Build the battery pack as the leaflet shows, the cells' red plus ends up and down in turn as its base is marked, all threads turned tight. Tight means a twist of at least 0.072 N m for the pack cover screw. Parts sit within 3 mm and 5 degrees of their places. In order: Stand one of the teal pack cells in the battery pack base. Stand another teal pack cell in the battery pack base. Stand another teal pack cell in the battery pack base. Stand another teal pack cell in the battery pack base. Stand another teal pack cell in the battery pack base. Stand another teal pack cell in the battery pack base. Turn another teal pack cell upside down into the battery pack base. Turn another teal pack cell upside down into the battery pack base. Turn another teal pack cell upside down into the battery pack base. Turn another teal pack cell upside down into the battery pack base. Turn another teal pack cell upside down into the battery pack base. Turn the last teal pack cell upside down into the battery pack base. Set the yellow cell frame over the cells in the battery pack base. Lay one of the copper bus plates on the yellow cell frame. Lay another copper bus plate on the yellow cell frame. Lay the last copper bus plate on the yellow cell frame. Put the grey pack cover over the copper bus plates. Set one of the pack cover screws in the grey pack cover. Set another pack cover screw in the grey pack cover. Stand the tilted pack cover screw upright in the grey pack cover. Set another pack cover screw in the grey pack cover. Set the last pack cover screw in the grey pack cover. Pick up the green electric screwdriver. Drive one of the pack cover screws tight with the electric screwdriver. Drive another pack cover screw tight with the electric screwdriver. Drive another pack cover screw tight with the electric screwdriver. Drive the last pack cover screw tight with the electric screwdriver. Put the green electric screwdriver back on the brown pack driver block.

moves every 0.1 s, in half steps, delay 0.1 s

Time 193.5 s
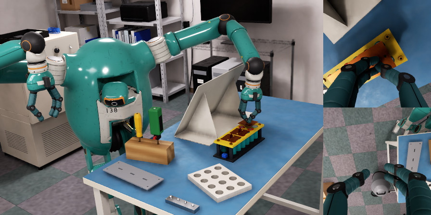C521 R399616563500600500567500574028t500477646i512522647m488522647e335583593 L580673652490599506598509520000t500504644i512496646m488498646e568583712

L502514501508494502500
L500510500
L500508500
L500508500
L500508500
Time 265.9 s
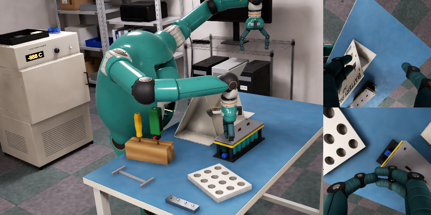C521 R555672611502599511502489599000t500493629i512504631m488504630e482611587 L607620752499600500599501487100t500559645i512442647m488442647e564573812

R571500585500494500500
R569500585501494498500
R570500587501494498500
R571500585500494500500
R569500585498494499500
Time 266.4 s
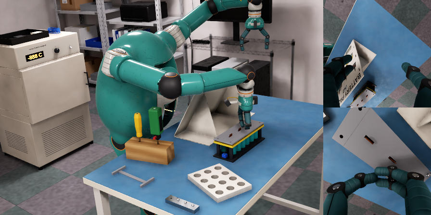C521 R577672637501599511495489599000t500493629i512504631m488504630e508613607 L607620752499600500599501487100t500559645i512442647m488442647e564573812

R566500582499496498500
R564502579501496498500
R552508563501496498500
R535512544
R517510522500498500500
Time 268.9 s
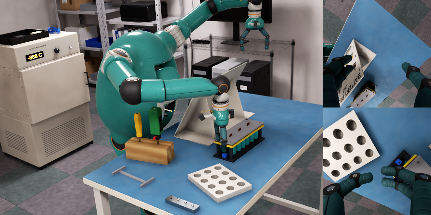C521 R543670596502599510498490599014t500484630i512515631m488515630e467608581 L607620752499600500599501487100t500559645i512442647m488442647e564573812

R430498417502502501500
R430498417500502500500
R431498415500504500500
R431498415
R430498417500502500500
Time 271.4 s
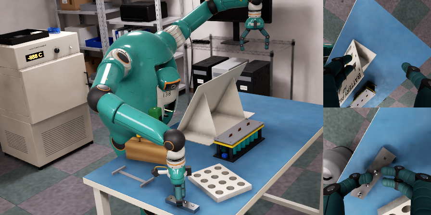C521 R502695547503599510503490599014t500484630i512515631m488515630e441612579 L607620752499600500599501487100t500559645i512442647m488442647e564573812

R498504499
R498508499t500505500i500496500m500496500
Rt500505500i500495500m500495500
Ri500495500m500495500
Rt500503501i500495500m500495500
Ri500495500m500495500
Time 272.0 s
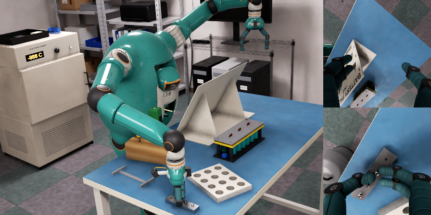C521 R502696546503599510503490599004t500489629i512510631m488510630e441612579 L607620753499600500599501487100t500559645i512442647m488442647e564573812

Rt500497501i500500499m500495500
Rt500499500i500499499m500500499
R500504500m500501500
hold
hold
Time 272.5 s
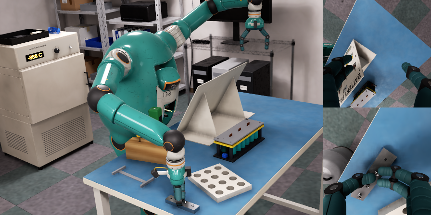C521 R502696546503599510503490599002t500489628i512510631m488507630e441613579 L607620753499600500599501487100t500559645i512442647m488442647e564573812

hold
hold
R500502500
R500500500
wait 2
R500494500
R500484500
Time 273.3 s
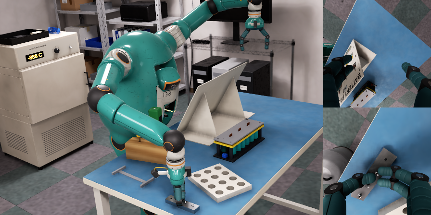C521 R502696546503599510503490599002t500489629i512509631m488507630e441612579 L607620752499600500599501487100t500559645i512442647m488442647e564573812

R502468501i500498500
R500454500t500501500
R502430501502500501500
R500412500
R500420500
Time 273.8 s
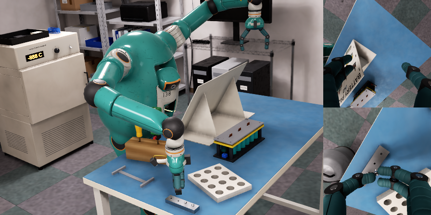C521 R502680546503599511503489599002t500489629i512509631m488507630e439605579 L607620752499600500599501487100t500559645i512442647m488442647e564573812

R500444500
R500472500
hold
hold
hold
R516500517
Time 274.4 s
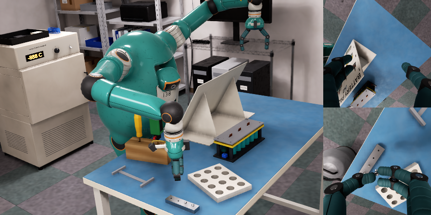C521 R502672546502599511503489599002t500489629i512509631m488507630e438602579 L607620752499600500599501487100t500559645i512442647m488442647e564573812

R532500539
R551500561500498500500
R565500575
R571500583500496500500
R571500585
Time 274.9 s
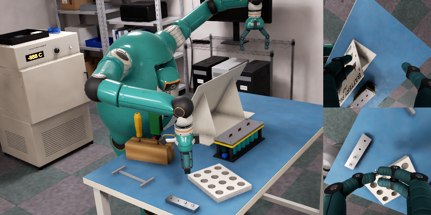C521 R514672561502599511502489599002t500489629i512509631m488507630e444604579 L607620752499600500599501487100t500559645i512442647m488442647e564573812

R571500585500498500500
R571500585500498500500e558510502
R571500585500496500500e563510506
R573500586e568514509
R573502586502498499500e571516513
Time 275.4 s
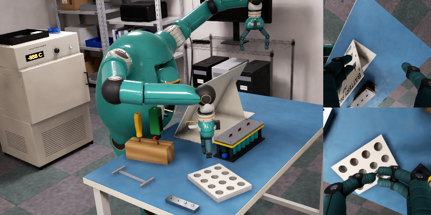C521 R531672582502599510499490599002t500489629i512509631m488507630e456606579 L607620752499600500599501487100t500559645i512442647m488442647e564573812

R571502585502498499500
R571500585500496500500
R571498585
R571500585500498500500
R571500585501498498500
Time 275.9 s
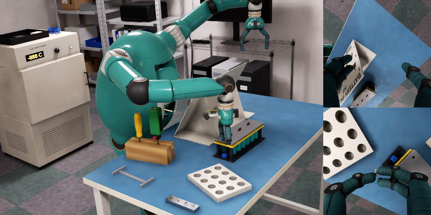C521 R551672606501599511497489599002t500489629i512509631m488507630e477610585 L607620752499600500599501487100t500559645i512442647m488442647e564573812

R571500585501496498500
R571500585
R571500585500498500500
R569500585500498500500
R571500585500496500500
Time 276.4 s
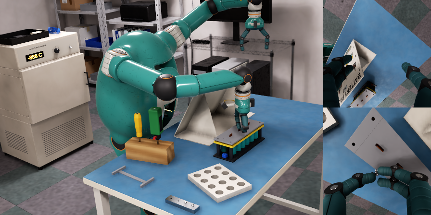C521 R571672629501599511494489599002t500489629i512509631m488507630e499613598 L607620752499600500599501487100t500559645i512442647m488442647e564573812

R571500585
R569500585499498498500
R564502579499498498500
R552508563
R535512544501498498500
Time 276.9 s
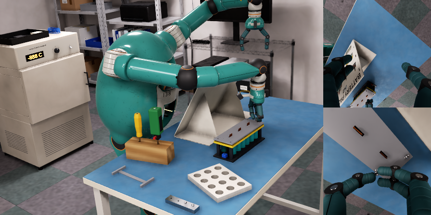C521 R590672652501599511492489599002t500489629i512509631m488507630e518612622 L607620752499600500599501487100t500559645i512442647m488442647e564573812

R517510520
hold
R500500500
hold
R500502500
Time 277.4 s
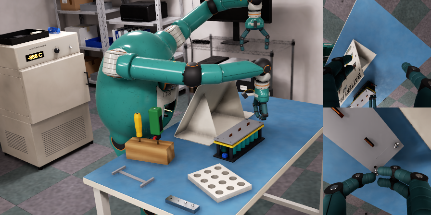C521 R594674658501599511491489599002t500489629i512509631m488507630e522613630 L607620752499600500599501487100t500559645i512442647m488442647e564573812

R501508498
R501514498
R500516500
R500516500
R500514500
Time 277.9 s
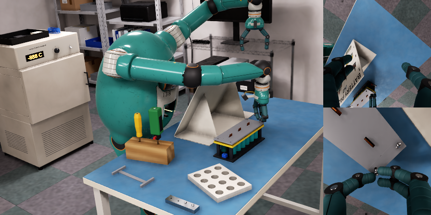C521 R594676658501599511491489599002t500489629i512509631m488507630e522614630 L607620752499600500599501487100t500559645i512442647m488442647e564573812

R499512502
R500510500
R500508500
hold
R500502500499500502500
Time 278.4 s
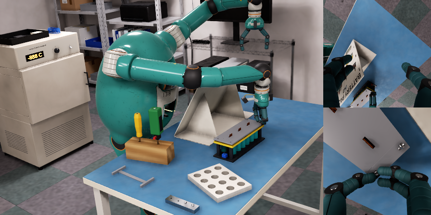C521 R594679658501599511491489599002t500489629i512509631m488507630e522615631 L607620753499600500599501487100t500559645i512442647m488442647e564573812

R500500500
R500496500
hold
hold
hold
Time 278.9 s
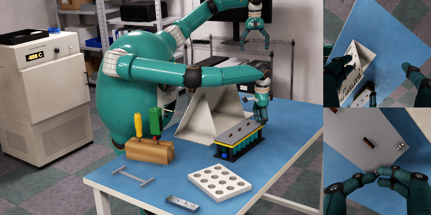C521 R594679658501599511491489599002t500489629i512509632m488507630e522615631 L607620752499600500599501487100t500559645i512442647m488442647e564573812

hold
Ri500499500
Rt500499500i500501500m500501500
Rt500497500i500502500m500503500
Rt500496500i500504500m500504500
Rt500495500i500505500m500505500
Rt500497500i500505499m500505500
Rt500499500i500503499
hold
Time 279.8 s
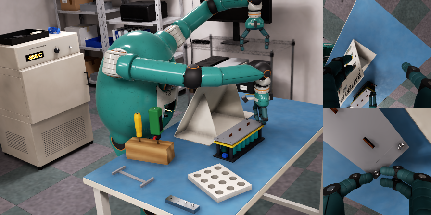C521 R594679658501599511491489599012t500484629i512514631m488513630e522615631 L607620752499600500599501487100t500559645i512442647m488442647e564573812

hold
R500496500
R500486500500498500500
R497474503500496500500
R483478510498486499500
R470490518496476501500
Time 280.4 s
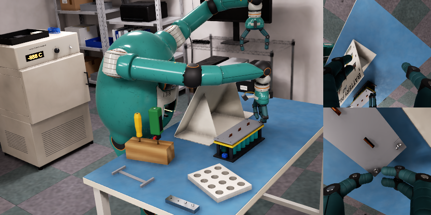C521 R594675658501599510488490599014t500484629i512515631m488515630e522613629 L607620753499600500599501487100t500559645i512442647m488442647e564573812

R462498524496468501500
R461500526496466501500
R459502526495466503500
R464504523497470503500
R477512516498478501500
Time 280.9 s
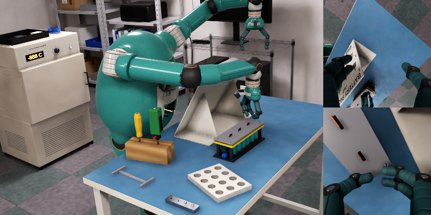C521 R583675665497600505459494591014t500484629i512515631m488515630e520613624 L607620752499600500599501487100t500559645i512442647m488442647e564573812

R490518507499490502500
R495514503
R500506500500500500500
R500500500
hold
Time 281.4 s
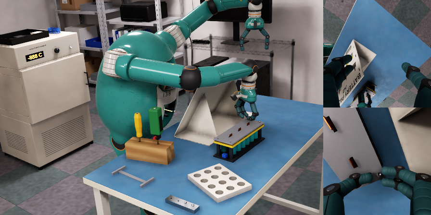C521 R581678666496600504453494588014t500484629i512515631m488515630e519614624 L607620752499600500599501487100t500559645i512442647m488442647e564573812

hold
R501504498
R501508498t500505500i500496500m500496500
R500508500t500506500i500495500m500495500
Ri500495500m500495500
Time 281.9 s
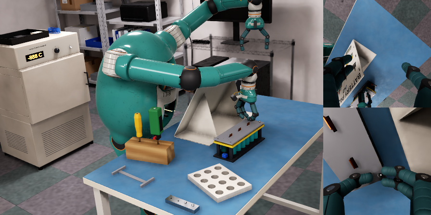C521 R581679666496600504453494588010t500486630i512514631m488513631e519615624 L607620752499600500599501487100t500559645i512442647m488442647e564573812

Rt500504500i500495500m500495500
Rt500503500i500495500m500495500
Rt500503500i500495500m500495500
Rt500504500i500495500
Rt500500499i500499499m500499499
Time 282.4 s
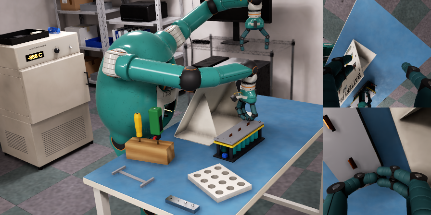C521 R581679666496600504453494588000t500492630i512507631m488506631e519615624 L607620752499600500599501487100t500559645i512442647m488442647e564573812

Rt500500499i500499499m500499499
R502498501t500501499
R504496499t500501500m500499500
R506496500
R508498502
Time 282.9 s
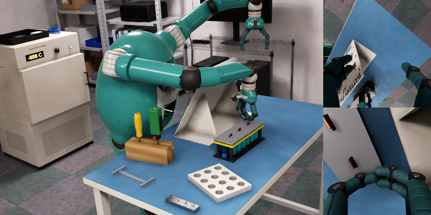C521 R581678666496600504453494588000t500493629i512505630m488505630e520615625 L607620752499600500599501487100t500559645i512442647m488442647e564573812

R506500502
R504502501
R504504499
R504504499
hold
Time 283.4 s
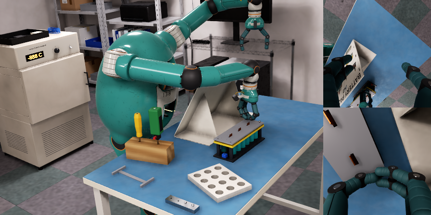C521 R582678666496600504453494588000t500493629i512505629m488504630e520615626 L607620752499600500599501487100t500559645i512442647m488442647e564573812

hold
R499502502
R498502501
R496502501
R496502499
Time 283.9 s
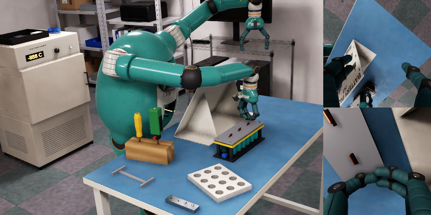C521 R582679666496600504453494588000t500493629i512504629m488504630e520615626 L607620752499600500599501487100t500559645i512442647m488442647e564573812

hold
hold
hold
hold
hold
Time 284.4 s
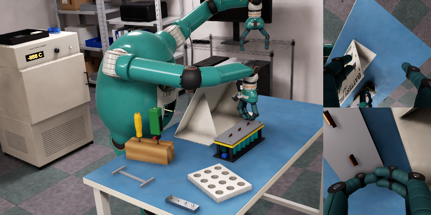C521 R582679666496600504453494588000t500493629i512504629m488504630e520615626 L607620753499600500599501487100t500559645i512442647m488442647e564573812

hold
hold
R500498500
R500496500
R500494500t500498500i500503501m500502500
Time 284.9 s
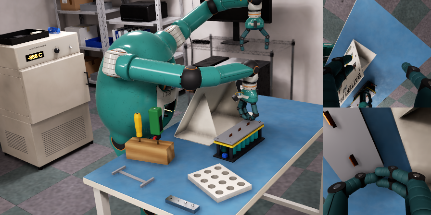C521 R582678666496600504453494588000t500493629i512505630m488504630e520614626 L607620752499600500599501487100t500559645i512442647m488442647e564573812

Rt500494501i500507501m500507501
Rt500491500i500510500m500510500
R500498500i500508500
Rt500496500m500505500
hold
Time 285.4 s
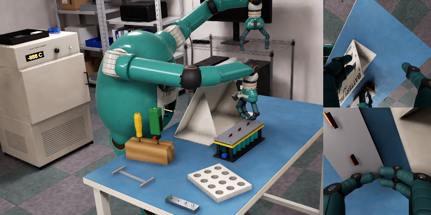C521 R582678666496600504453494588010t500485629i512513630m488513630e520614625 L607620752499600500599501487100t500559645i512442647m488442647e564573812

hold
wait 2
R500496500501502498500
R500490500503506497500
R500490500504514495500
R500494500506524493500
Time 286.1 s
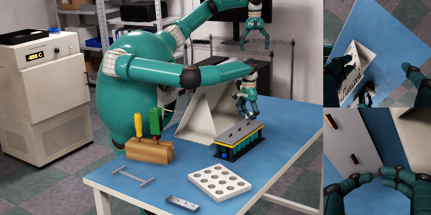C521 R582676666499600506458494590014t500484630i512515630m488515630e519614623 L607620752499600500599501487100t500559645i512442647m488442647e564573812

R500498500507530490500
R500498500508532488500
R498498499508532488500
R498498499510532488500
R500500500510532488500
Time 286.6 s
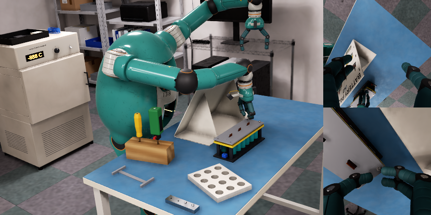C521 R582675667511599511482491598014t500484630i512515630m488515630e515615617 L607620752499600500599501487100t500559645i512442647m488442647e564573812

R500500500508532488500
R500500500508532488500
R500500500508530488500
R500500500507532490500
R499500502509532490500
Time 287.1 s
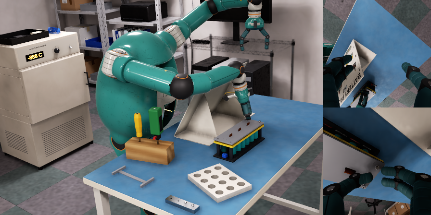C521 R582675667527595513514483598014t500484630i512515630m488515630e510618610 L607620752499600500599501487100t500559645i512442647m488442647e564573812

R499502502510530488500
R500502500508530488500
R500502500505524491500
R499506502504518493500
R500512500
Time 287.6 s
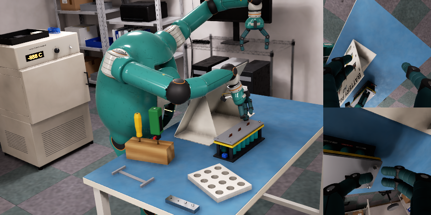C521 R583675667538592511534475591014t500484630i512515630m488515630e507621608 L607620752499600500599501487100t500559645i512442647m488442647e564573812

R500514500
R500510500
hold
hold
R496502501t500501500
R494504500t500502499i500499500m500499500
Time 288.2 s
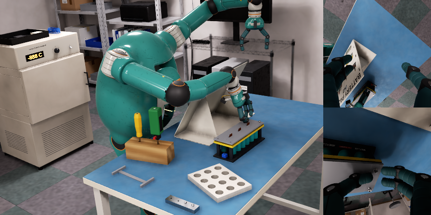C521 R582678667539591511535474590014t500484630i512515630m488515630e506623608 L607620752499600500599501487100t500559645i512442647m488442647e564573812

R496504499t500501500i500500501m500500501
R500504500t500501500i500499500m500499500
hold
R502504501
Rt500503501i500496500m500496500
R501506502t500504500i500495500m500495500
Rt500504500i500495500m500495500
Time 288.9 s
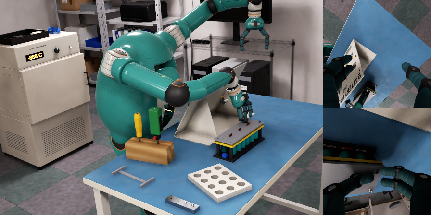C521 R582678667539591511536474590008t500487629i512513631m488512631e506623608 L607620752499600500599501487100t500559645i512442647m488442647e564573812

Rt500504500i500495500m500495500
Ri500495500m500495500
Rt500499500i500499500m500500499
Ri500500499
hold
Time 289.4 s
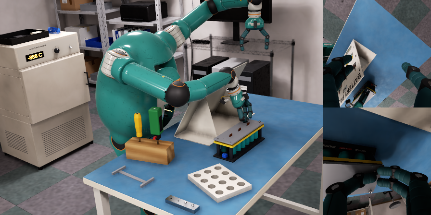C521 R582678667539591511535474590000t500490629i512508631m488506631e506624608 L607620752499600500599501487100t500559645i512442647m488442647e564573812

R502506499
hold
R500506500
Ri500499500
hold
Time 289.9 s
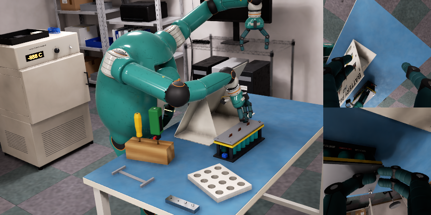C521 R582679667539591511535474590002t500490628i512509630m488508630e506624608 L607620752499600500599501487100t500559645i512442647m488442647e564573812

hold
R500506500501502504500
R502504501500500506500
R502504501502500509500
R502504501501500511500
R502504501501500511500
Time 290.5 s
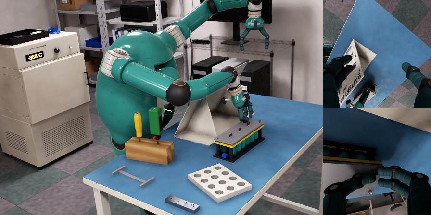C521 R582679667535593511537476590002t500489628i512509630m488508630e508623610 L607620752499600500599501487100t500559645i512442647m488442647e564573812

R502504501501500511500
R502502501501500511500
R502502501500500513500
R502502499500500513500
R502502501500500513500
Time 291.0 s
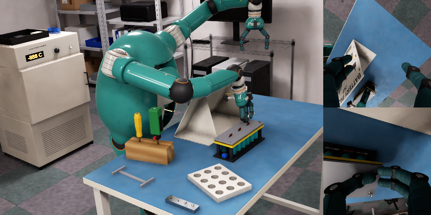C521 R582679667525596511539479590002t500489629i512509630m488508630e511622612 L607620752499600500599501487100t500559645i512442647m488442647e564573812

R502502501499500512500
R500502500499500510500
R500502500500498506500
hold
hold
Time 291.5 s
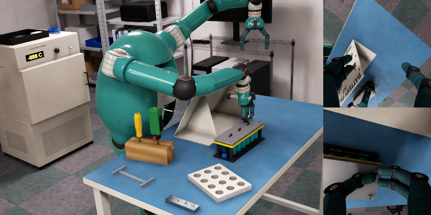C521 R582679667516598511540483590002t500489629i512509630m488508630e513621616 L607620753499600500599501487100t500559645i512442647m488442647e564573812

R502500501499500504500
R502500501498500508500
R502500501500500508500
R502500501500500508500
R502500499499502510500
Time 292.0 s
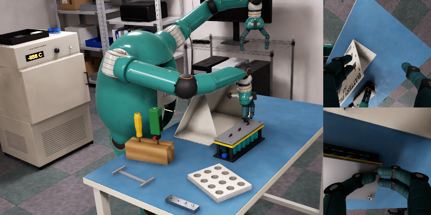C521 R583679667511599511541486590003t500489629i512509630m488508630e515620619 L607620753499600500599501487100t500559645i512442647m488442647e564573812

R502500501499500510500
R502502501500500508500t500501500
R501502498500500508500
R500500500499500510500
R502500501497500510500
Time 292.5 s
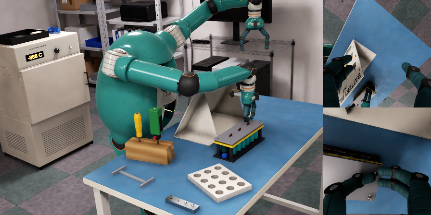C521 R583679667502599510542490590002t500489629i512509631m488508630e518619623 L607620752499600500599501487100t500559645i512442647m488442647e564573812

R502500501498500508500m500499500
R502500501500500508500
hold
hold
hold
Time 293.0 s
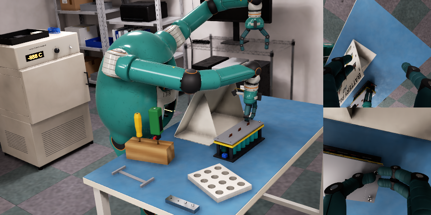C521 R583679667495599509543494590002t500489629i512509631m488508630e520618627 L607620752499600500599501487100t500559645i512442647m488442647e564573812

R500504500
R500506500
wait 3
R500498500
R500496500
R500496500
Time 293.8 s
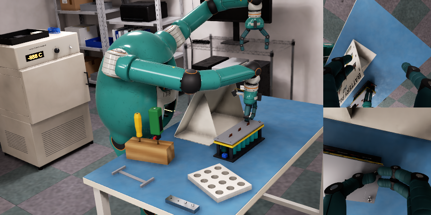C521 R583679667495599509543494590002t500489629i512509631m488508630e520618626 L607620752499600500599501487100t500559645i512442647m488442647e564573812

hold
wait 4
Rt500499500i500501500m500501500
Rt500497500i500503500m500503500
Rt500496500i500504500m500504500
Rt500496500i500505500m500506500
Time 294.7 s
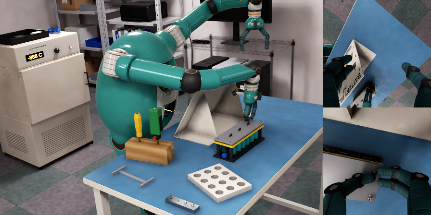C521 R583679667495599509543494590004t500488629i512510631m488508630e520618626 L607620752499600500599501487100t500559645i512442647m488442647e564573812

hold
Rm500503501
R500496500m500502501
R500478500
R496460493
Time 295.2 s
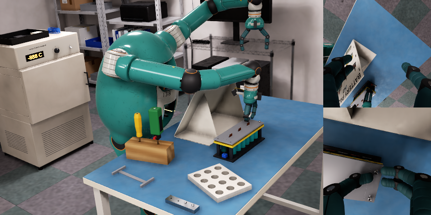C521 R583678667495599509543494590013t500484629i512515631m488514630e520617626 L607620752499600500599501487100t500559645i512442647m488442647e564573812

R476464460
R455482424498502499500
R446496407501502498500
R443500402501502498500
R443502404501502498500
